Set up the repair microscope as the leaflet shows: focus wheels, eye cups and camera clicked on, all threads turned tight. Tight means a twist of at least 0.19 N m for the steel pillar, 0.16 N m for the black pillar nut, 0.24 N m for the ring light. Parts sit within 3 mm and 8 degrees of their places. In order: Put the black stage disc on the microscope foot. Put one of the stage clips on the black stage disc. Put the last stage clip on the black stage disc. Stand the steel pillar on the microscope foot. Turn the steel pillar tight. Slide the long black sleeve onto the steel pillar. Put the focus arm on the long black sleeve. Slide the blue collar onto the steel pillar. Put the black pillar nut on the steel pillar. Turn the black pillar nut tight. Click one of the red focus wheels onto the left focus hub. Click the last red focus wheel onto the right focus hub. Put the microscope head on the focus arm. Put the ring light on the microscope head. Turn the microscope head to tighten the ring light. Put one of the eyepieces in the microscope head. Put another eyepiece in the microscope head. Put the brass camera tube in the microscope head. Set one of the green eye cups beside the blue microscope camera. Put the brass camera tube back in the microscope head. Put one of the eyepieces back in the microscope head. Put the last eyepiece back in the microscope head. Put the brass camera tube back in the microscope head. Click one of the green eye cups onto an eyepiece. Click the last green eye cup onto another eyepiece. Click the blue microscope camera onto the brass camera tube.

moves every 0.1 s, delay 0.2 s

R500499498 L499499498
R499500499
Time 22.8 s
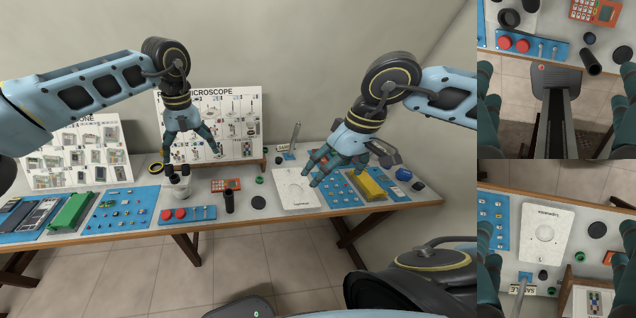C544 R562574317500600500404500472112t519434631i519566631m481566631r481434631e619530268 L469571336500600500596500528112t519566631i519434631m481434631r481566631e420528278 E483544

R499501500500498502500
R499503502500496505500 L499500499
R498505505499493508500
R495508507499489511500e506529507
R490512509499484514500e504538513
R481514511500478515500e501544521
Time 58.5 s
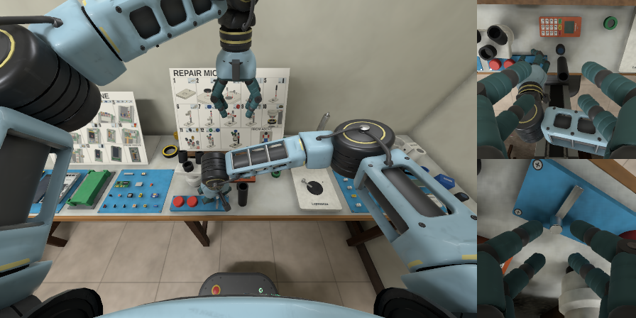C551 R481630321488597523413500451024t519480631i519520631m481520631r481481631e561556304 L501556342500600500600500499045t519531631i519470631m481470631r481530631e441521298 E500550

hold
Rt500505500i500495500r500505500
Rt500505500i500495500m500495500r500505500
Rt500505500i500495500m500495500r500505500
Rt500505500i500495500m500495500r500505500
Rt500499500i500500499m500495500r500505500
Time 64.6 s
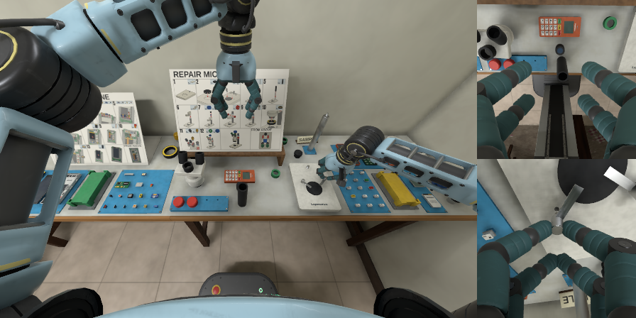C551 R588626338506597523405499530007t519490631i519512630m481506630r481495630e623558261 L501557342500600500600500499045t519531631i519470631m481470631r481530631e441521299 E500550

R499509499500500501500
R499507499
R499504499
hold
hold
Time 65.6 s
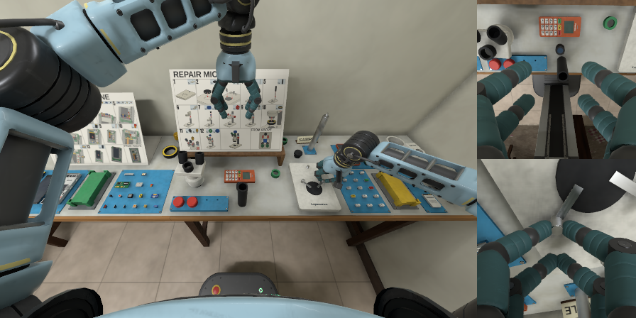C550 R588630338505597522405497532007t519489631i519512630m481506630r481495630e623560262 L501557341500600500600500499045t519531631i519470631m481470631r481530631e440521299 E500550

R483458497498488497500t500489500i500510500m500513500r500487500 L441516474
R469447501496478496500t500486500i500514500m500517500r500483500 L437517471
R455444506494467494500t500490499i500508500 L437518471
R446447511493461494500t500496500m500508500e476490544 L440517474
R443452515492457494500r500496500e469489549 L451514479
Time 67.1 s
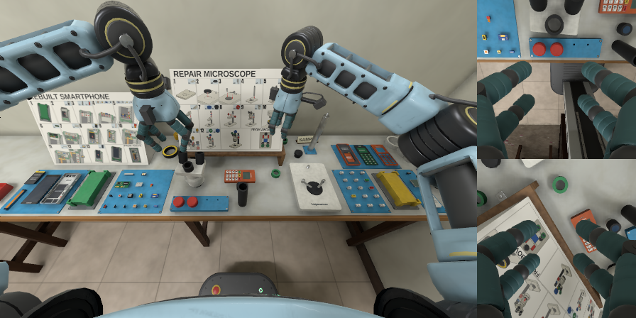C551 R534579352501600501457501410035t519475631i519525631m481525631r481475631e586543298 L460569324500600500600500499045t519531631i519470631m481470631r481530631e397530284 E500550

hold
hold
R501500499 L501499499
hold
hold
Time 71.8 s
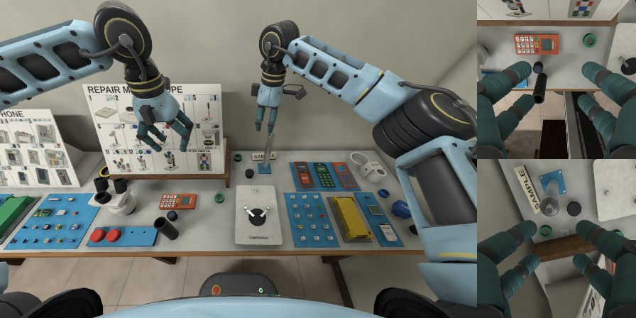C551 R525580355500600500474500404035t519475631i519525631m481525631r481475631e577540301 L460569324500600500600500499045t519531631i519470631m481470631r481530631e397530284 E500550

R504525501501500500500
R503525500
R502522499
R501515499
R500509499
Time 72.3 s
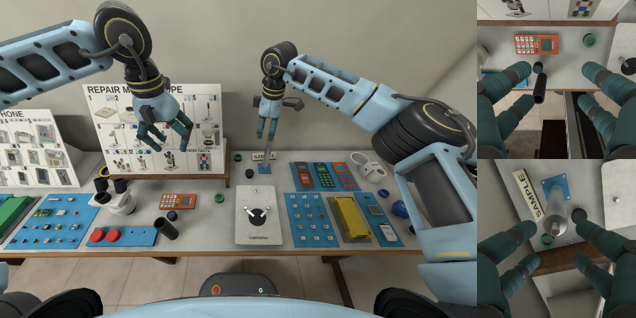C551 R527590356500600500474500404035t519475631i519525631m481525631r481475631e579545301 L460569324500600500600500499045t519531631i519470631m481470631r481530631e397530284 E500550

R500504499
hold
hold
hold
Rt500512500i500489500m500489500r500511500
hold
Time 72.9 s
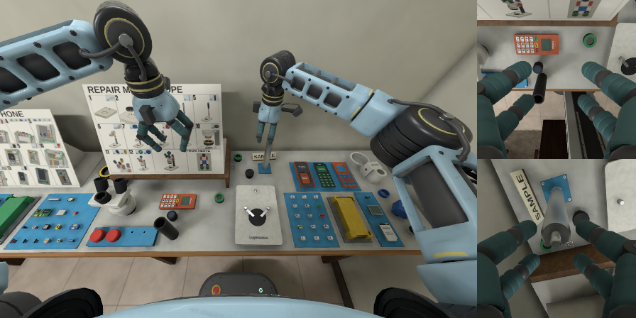C551 R527593357500600500474500404035t519475631i519525631m481525631r481475631e580547301 L460569324500600500600500499045t519531631i519470631m481470631r481530631e397530284 E500550

Rt500505499i500495500m500495500r500505500
Rt500510495i500483493m500485494r500515494
Rt500524486i500463477m500467479r500533479
Rt500535477i500451460m500457463r500544463
Rt500534477i500452459m500466469r500535469
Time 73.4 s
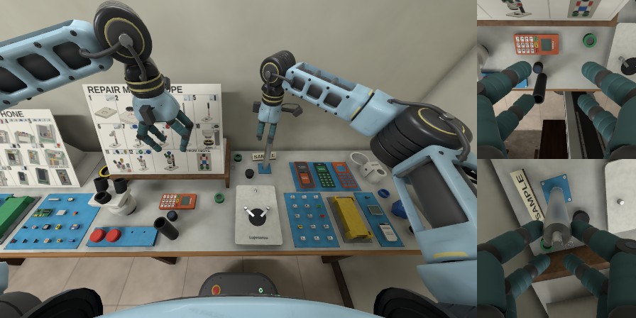C551 R527593357500600500474500403020t519483631i519518631m481510628r481490628e580547301 L460569324500600500600500499045t519531631i519470631m481470631r481530631e397530284 E500550

Rt500536476i500450455m500465467r500536467
hold
hold
R501494499
R501485498
R500473497500497500500
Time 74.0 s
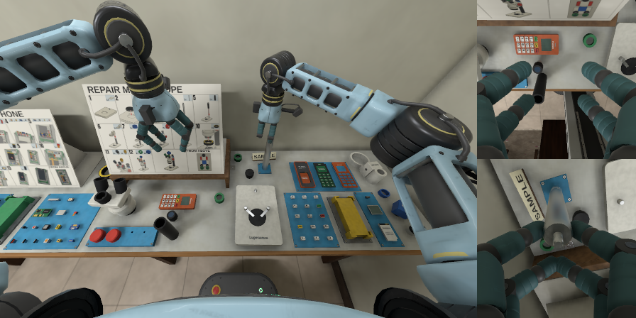C551 R527594356500600500474500404017t519484629i519518630m481504625r481495625e580547301 L460569324500600500600500499045t519531631i519470631m481470631r481530631e397530284 E500550

R499462495500492499500
R497458487500483499500
R494462475500471499500
R492471466500461500500
R492481462500457500500e511488495
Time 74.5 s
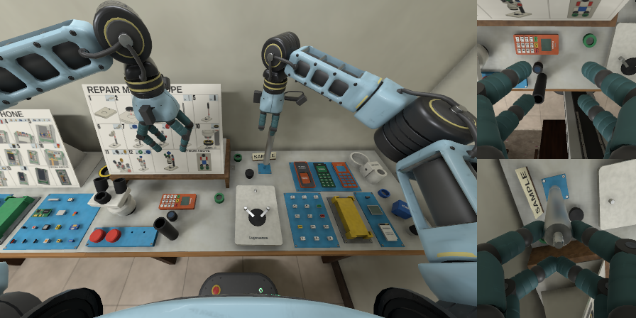C551 R526583355500600500483500402017t519485629i519518631m481504625r481495625e579542300 L460569324500600500600500499045t519531631i519470631m481470631r481530631e397530283 E500550

R492488462500455500500e512489494
R492492463500455500500e511493495
R491495463499455500500e509498496
R491498462499455500500e508496496
R491503461499456499500e507495496
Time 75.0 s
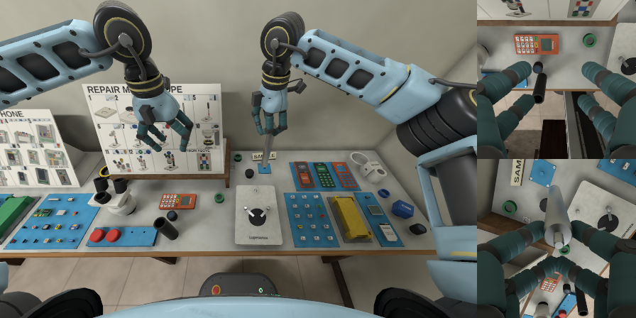C551 R523574340500600501544501410017t519485629i519518630m481504625r481495625e585537298 L460569324500600500600500499045t519531631i519470631m481470631r481530631e397530284 E500550

R491508460500457499500e507499497
R492514465500462500500t499535477i500449454e507504498
R494521475500471500500
R497520486499482500500
hold
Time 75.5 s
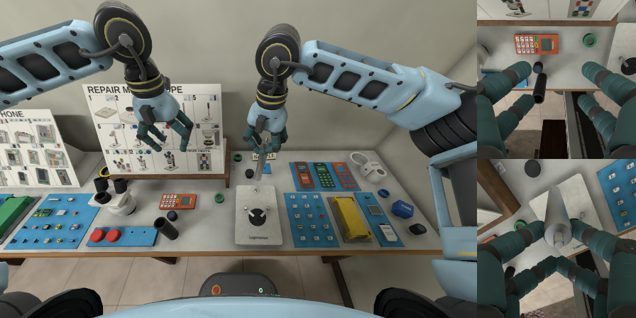C551 R518577324500600501590500456017t519484629i519518630m481504625r481495625e588537296 L460569324500600500600500499045t519531631i519470631m481470631r481530631e397530284 E500550

R500504497500497500500
hold
hold
hold
hold
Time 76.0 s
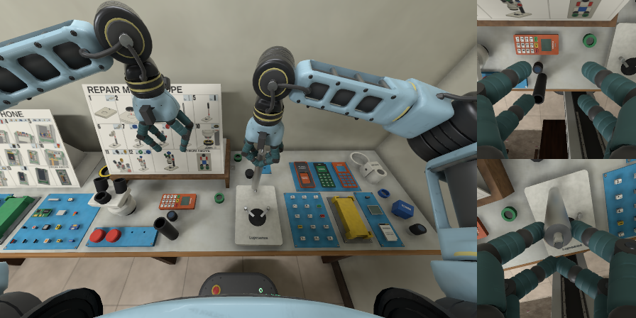C551 R517582321500600500596500471017t518484629i519518631m481504625r481495625e589539296 L460569324500600500600500499045t519531631i519470631m481470631r481530631e397530284 E500550

R501499500
R501501499
R501502499500500499500
R501503499
R500503499500500499500
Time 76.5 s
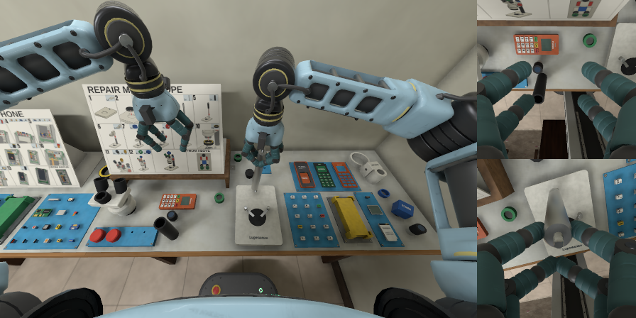C551 R517583321500600500596500471017t518484629i519518631m481504625r481495625e589539297 L460569324500600500600500499045t519531631i519470631m481470631r481530631e397530284 E500550

R500503499500500499500
R500503499500500499500t501535478i500450453
R501502499500500499500
R501501499
hold
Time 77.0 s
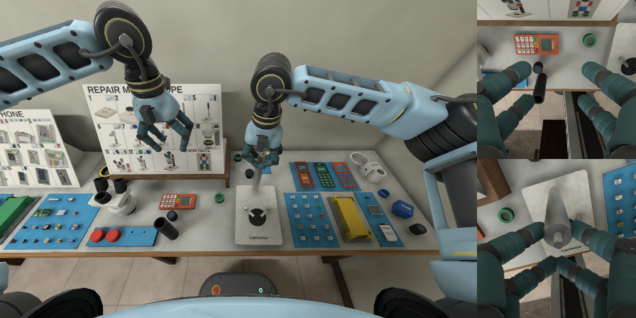C551 R517585321502600499596498471017t518484629i519518630m481504625r481495625e588540297 L460569324500600500600500499045t519531631i519470631m481470631r481530631e397530284 E500550

R500499498
hold
hold
hold
hold
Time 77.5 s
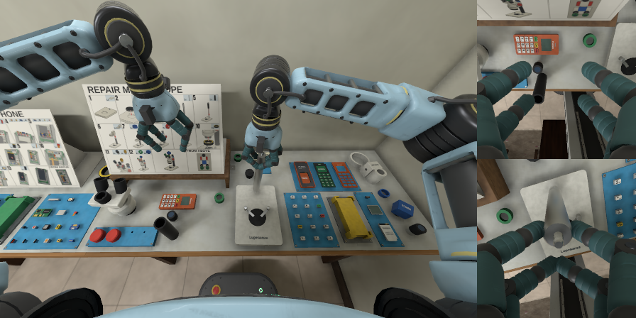C551 R518586321502600499596498471017t519484629i519518630m481504625r481495625e588540297 L460569324500600500600500499045t519531631i519470631m481470631r481530631e397530284 E500550

hold
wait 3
R500499499
R500501499
R500503499
R500504498500500499500
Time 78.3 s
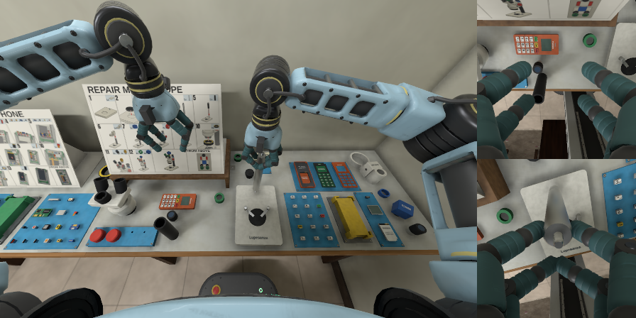C551 R517586321502600499596498471017t519484629i519518630m481504625r481495625e588540297 L460569324500600500600500499045t519531631i519470631m481470631r481530631e397530284 E500550

R500506498
R500505499i500450452
R500504499500500500500
hold
hold
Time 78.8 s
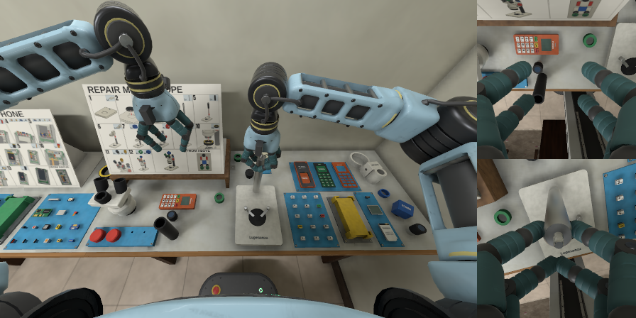C551 R517588321503600499596497471017t519484629i519518630m481504625r481495625e588541297 L460569324500600500600500499045t519531631i519470631m481470631r481530631e397530284 E500550

hold
R499500501500515500500
R497499503500531500500
R495499505500549500500
R495500507500560501500
R496500509500566501500
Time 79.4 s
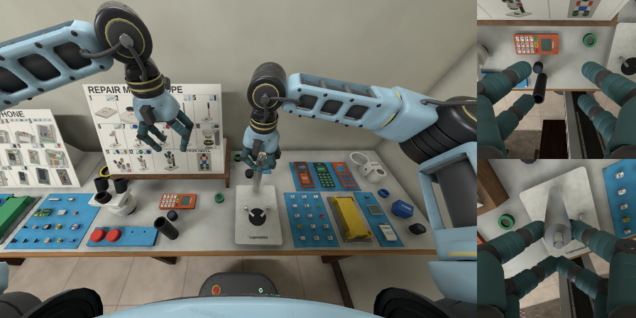C550 R517588321503600499590497457017t519484629i519518630m481504625r481495625e587541298 L460569325500600500600500499045t519531631i519470631m481470631r481530631e397530284 E500550

R498500510500568501500
R500500510500568500500e497493500
R502500510500568500500
R505500510500568500500t500534479i500450451
R507500509500568501500
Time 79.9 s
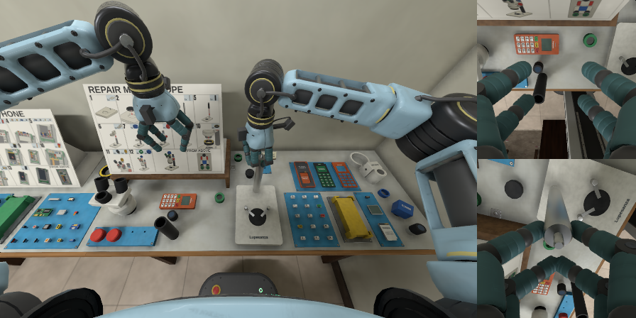C550 R515588325500600497516497401017t519484629i519518630m481504625r481495625e586540299 L460569325500600500600500499045t519531631i519470631m481470631r481530631e398530284 E500550

R509500507500569501500
R511500506500569500500
R512500504500568500500
R512500502500564500500
R510500500500545501500
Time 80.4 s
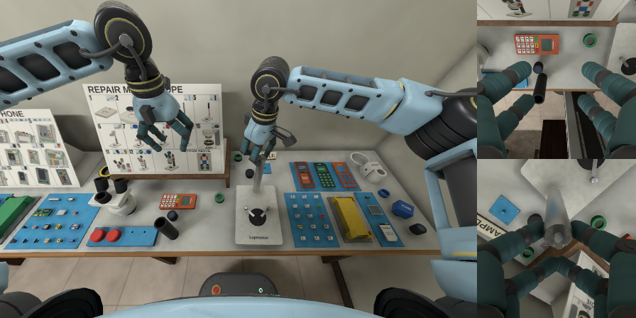C551 R517588329497600499423497436017t519484629i519518630m481504625r481495625e588538297 L460569324500600500600500499045t519531631i519470631m481470631r481530631e398530284 E500550

hold
R504500498500508500500
hold
hold
hold
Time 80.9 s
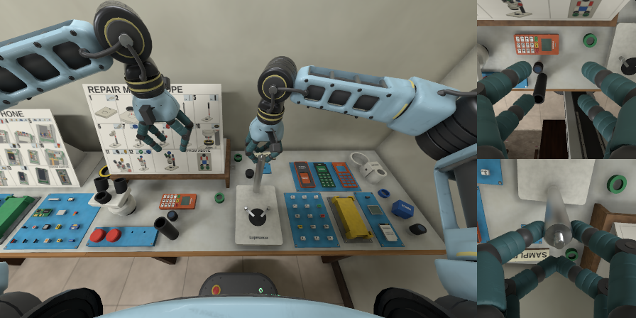C551 R519588330496600501400496492017t519485629i519518630m481504625r481495625e590537296 L460569324500600500600500499045t519531631i519470631m481470631r481530631e398530284 E500550

R502501498t500527486i500456467m500471477r500529477
Rt500510497i500482493m500489494r500511494
Rt500499500i500501500m500501500r500499500
Rt500497500i500503500m500503500r500497500
Rt500495500i500504500m500504500r500496500
hold
Rt500499500
Rm500503501r500497501
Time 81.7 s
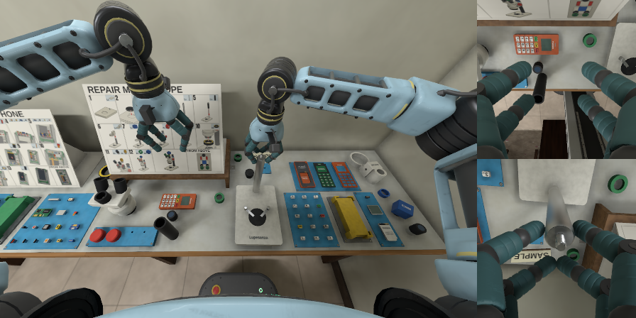C551 R519589330496600501400496492025t519481630i519522631m481508626r481492626e590537296 L460569324500600500600500499045t519531631i519470631m481470631r481530631e397530284 E500550

R500499499500497500500t500499501m500509503r500492503
R498499499500485500500t500497501m500511504r500489504
R496499498500469500500m500510504r500490504
R493500497500452500500m500507502r500493502e492502504
R492500496500440500500t500499500m500505501r500495501e492502504
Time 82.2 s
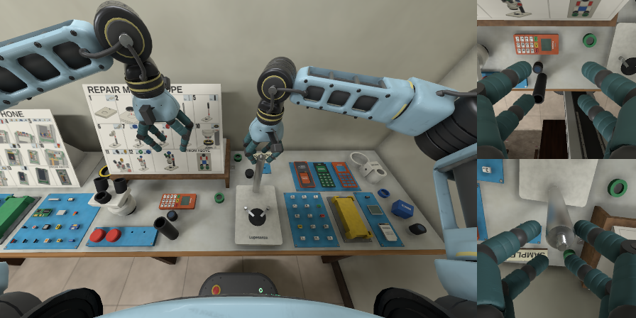C551 R519589330496600500402496482030t519478631i519524631m481518629r481482629e590537296 L460569324500600500600500499045t519531631i519470631m481470631r481530631e397530284 E500550

R492499494500434500500
R492499492500432500500
R494500490501432500500
R496500489501432500500
R499500489501431500500
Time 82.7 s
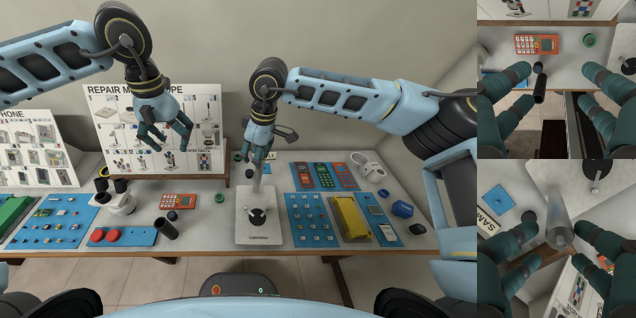C551 R515589328498600497456496410031t519476631i519524631m481523630r481476631e587538298 L460569324500600500600500499045t519531631i519470631m481470631r481530631e397530284 E500550

R501499489500431500500
R503500489500431500500
R504499489500432500500
R507499491501432500500
R508500492501432500500
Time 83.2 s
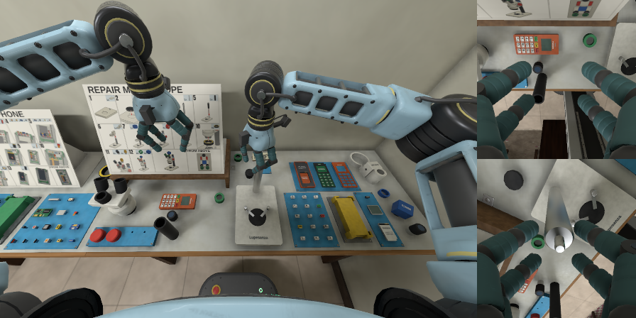C551 R515589323501600497557497418031t519476631i519524631m481524630r481476631e586541298 L460569324500600500600500499045t519531631i519470631m481470631r481530631e397530284 E500550

R510500494500431500500e508503497
R511500496500431499500e507501497
R511499499500431499500
R511499501500432500500
R510500502500432500500
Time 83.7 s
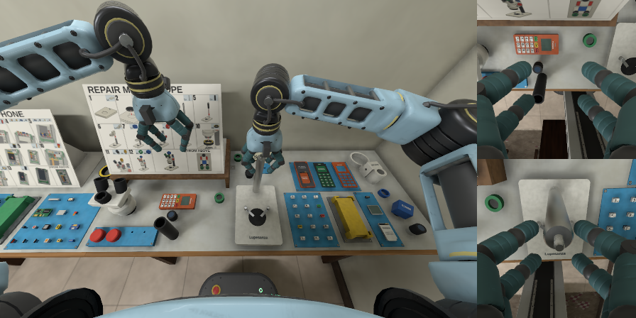C551 R519589321503600500600497509031t519476631i519524631m481524630r481476631e589542297 L460569324500600500600500499045t519531631i519470631m481470631r481530631e397530284 E500550

R509500504500432500500
R508500506500431500500
R506500507500435500500
R504499505501455500500
R502499502501477500500
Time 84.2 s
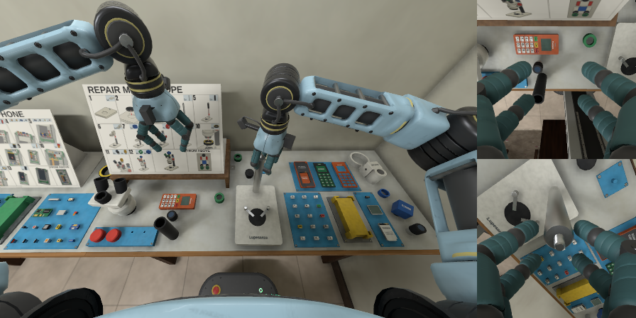C551 R523589323502600502542497591031t519476631i519524631m481524630r481476631e593545296 L460569324500600500600500499045t519531631i519470631m481470631r481530631e397530284 E500550

hold
R500500499
hold
hold
hold
Rt500511500i500489500m500489500r500511500
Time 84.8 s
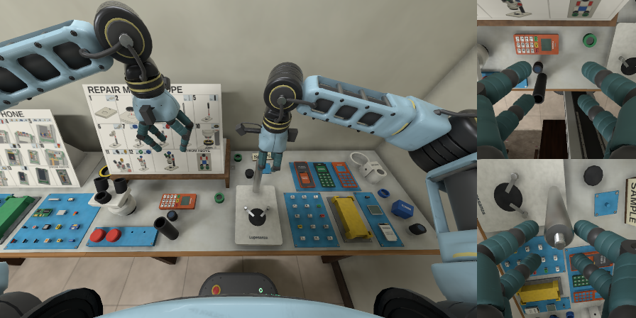C551 R523589324501600504514496599031t519476631i519524631m481524630r481476631e594545295 L460569324500600500600500499045t519531631i519470631m481470631r481530631e397530284 E500550

Rt500509498i500485496m500486497r500514496
Rt500503500i500497500m500498500r500503500
Rt500499500i500502500m500497501r500503501
Rt500515495i500478491m500482493r500517493
Rt500529485i500457473m500462475r500538475
Rt500537475i500448454m500456458r500544458
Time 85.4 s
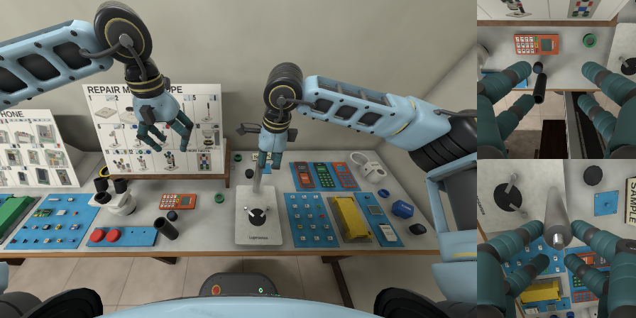C551 R523589324501600503514496599023t519481631i519520631m481516630r481485630e594545295 L460569324500600500600500499045t519531631i519470631m481470631r481530631e397530284 E500550

Rt500534478i500450458m500465467r500536467
R500499498500508500500t499533479i500451460m500466469r500535469
R499499496500523500500t499532480i500452462m500467471r500534471
R497499493500541500500t500531481i500452463m500467472r500533472e497494501
R495499492500555500500i500453464m500468473r500533473
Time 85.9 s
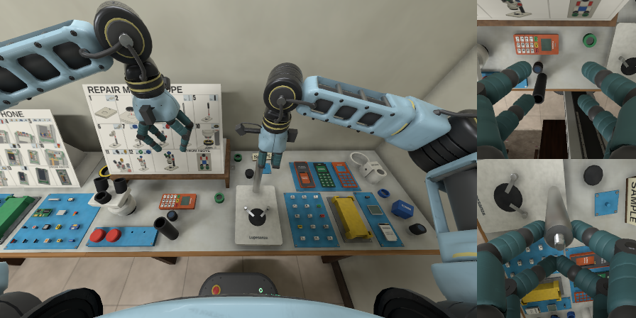C551 R523589324501600504516496599017t519485630i519518631m481504626r481495626e594545295 L460569324500600500600500499045t519531631i519470631m481470631r481530631e397530284 E500550

R493499492500564501500
R492499493499568501500t500530482i500453465m500468474r500532474
R490499495500569501500
R490499498500570500500
R490499500500570500500
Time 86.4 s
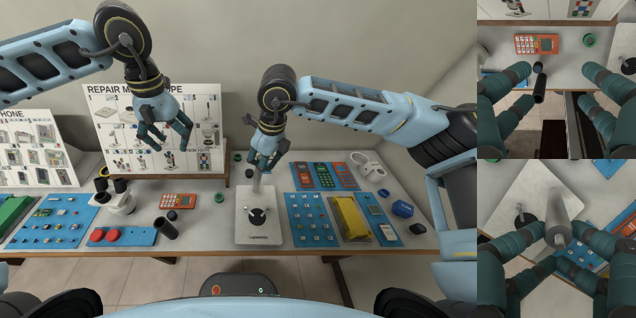C550 R521589321503600502582497557018t519485630i519518631m481505626r481495626e591543296 L460569324500600500600500499045t519531631i519470631m481470631r481530631e397530284 E500550

R490499502500570501500m500469474
R491499505500569501500i500454466e491494503
R492499506500569501500t500530483r500531475e493493502
R494499508500569500500
R496499509500570500500
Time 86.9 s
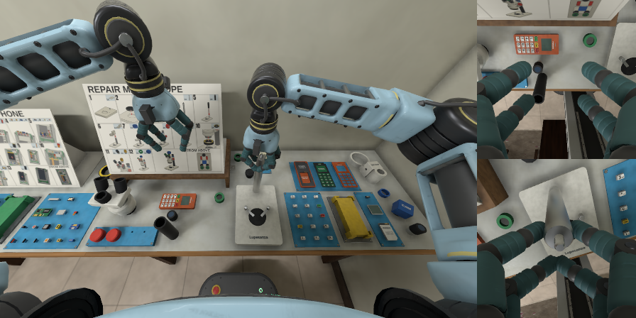C550 R517589322503600498589497455018t518485630i519518631m481505626r481495626e587542298 L460569325500600500600500499045t519531631i519470631m481470631r481530631e398530284 E500550

R498499510501570500500
R501499510501570500500
R503499510500569500500
R505499509500569501500
R507499508500569500500
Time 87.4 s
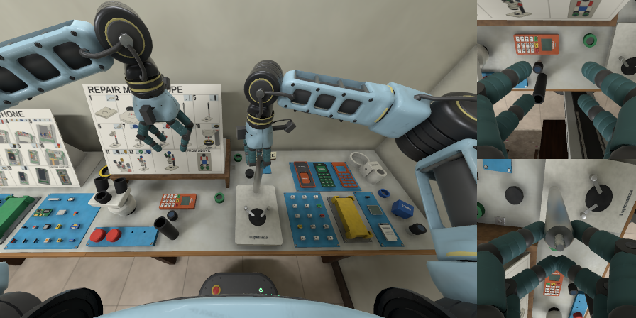C550 R515589326500600497504497400018t518485630i519519631m481505626r481495626e586540298 L460569324500600500600500499045t519531631i519470631m481470631r481530631e398530284 E500550

R509499507500569500500
R510499505500569500500e508492495
R511499503500570500500
R510499501500557500500t501529483i499454466m500469475
R507499500500534500500
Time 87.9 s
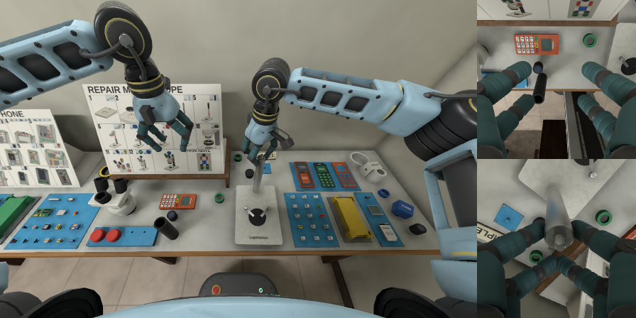C551 R517589329496600498415496448018t518485630i519519631m481505626r481495626e588538297 L460569324500600500600500499045t519531631i519470631m481470631r481530631e397530284 E500550

R503499499
hold
hold
Ri499453465
Rt500516493i499472487m500482489r500518489
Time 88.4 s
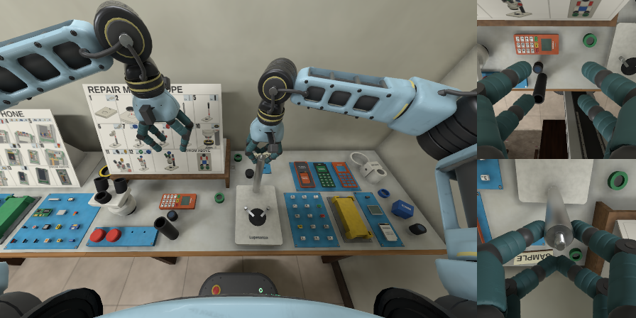C551 R519589330496600501400496497018t519485630i519519631m481505627r481495626e590536295 L460569324500600500600500499045t519531631i519470631m481470631r481530631e397530284 E500550

Rt500501500i500501500m500499500r500499500
Rt500498500i500502500m500502500r500498500
Rt500496500i500504500m500504500r500497500
Rt500493500i500505499m500511501r500490501
Rt500493501i500505500m500513503r500488503
Rt500496501i500501500m500512503r500488503
Ri500499500m500508502r500491502
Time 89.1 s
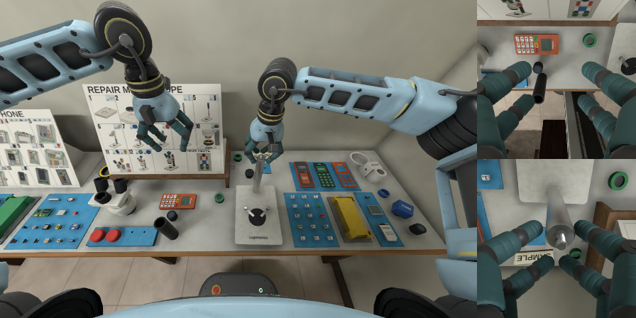C551 R519589330496600500400496497030t519479630i519524631m481512628r481488628e590536296 L460569324500600500600500499045t519531631i519470631m481470631r481530631e397530284 E500550

R499499499500492500500m500505501
R497499499500478500500m500503501r500497501
R494500498500460500500m500502501r500498501
R492500496501445500500
R491500495501436500500m500501500
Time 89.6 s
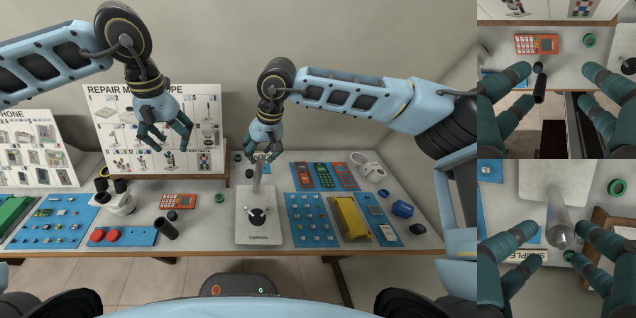C551 R519589330496600500402496481033t519476631i519525631m481523631r481477631e590537296 L460569324500600500600500499045t519531631i519470631m481470631r481530631e397530284 E500550

R492499493501432500500
R493499491501431500500
R495500490501431500500
R497500489500431500500
R499500488500430499500
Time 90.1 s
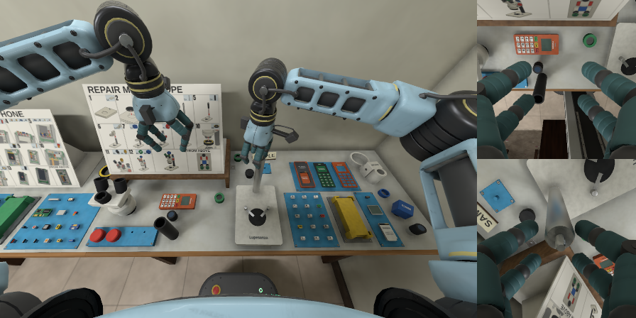C551 R515589327498600497462497408033t519476631i519525631m481524631r481476631e587539298 L460569324500600500600500499045t519531631i519470631m481470631r481530631e397530284 E500550

R501499488500430499500
R503499489501430500500e503501499
R506499490500431500500
R508500491500431500500
R509500493500431500500
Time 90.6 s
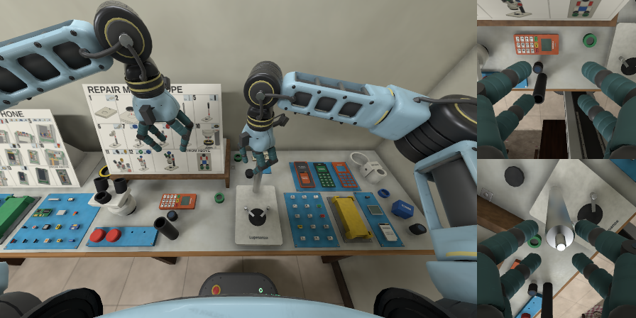C551 R515589323501600497563497422033t519476631i519525631m481524631r481476631e586541298 L460569324500600500600500499045t519531631i519470631m481470631r481530631e397530284 E500550

R511500495500431500500
R511499497500431500500
R511499499500431500500
R511500501500431500500
R510500503500430500500e509503496
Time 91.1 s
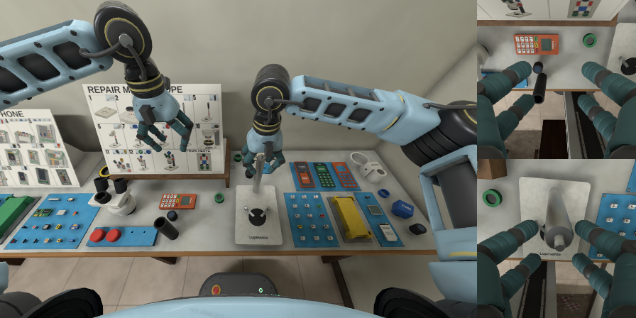C551 R519589321503600500598497517033t519476631i519525631m481524631r481476631e589543297 L460569324500600500600500499045t519531631i519470631m481470631r481530631e397530284 E500550

R509500505501430500500e508501496
R507499507501430500500
R505499506500443500500
R503500504500466500500
R501500501
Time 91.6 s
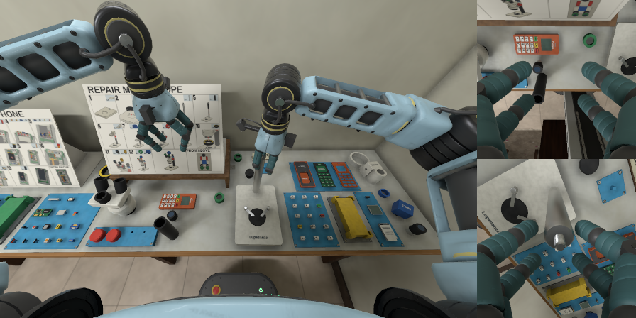C550 R523589323501600503533497594033t519476631i519525631m481524631r481476631e593544295 L460569324500600500600500499045t519531631i519470631m481470631r481530631e397530284 E500550

hold
hold
hold
Rt499511500i500488500m500489500r500511500
Rt499510497i500485496m500485496r500515496
Rt500503500i500497500m500497500r500504500
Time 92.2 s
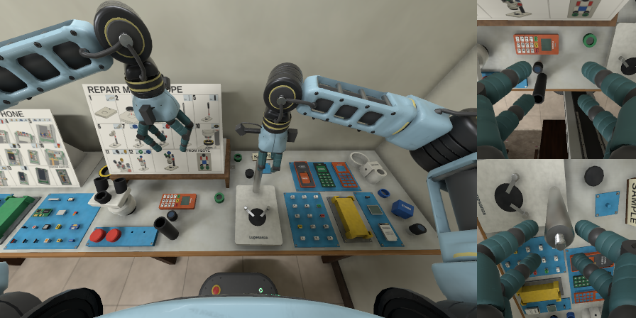C551 R523589324501600503514497599032t519476631i519524631m481524631r481476631e594545295 L460569324500600500600500499045t519531631i519470631m481470631r481530631e397530284 E500550

Rt500501500i500497499m500497500r500503500
Rt500518493i500473488m500479490r500522490
Rt500532482i500455469m500459471r500541470
Rt500536475i500448455m500458460r500542460
Rt500533478i500450459m500465468r500535468
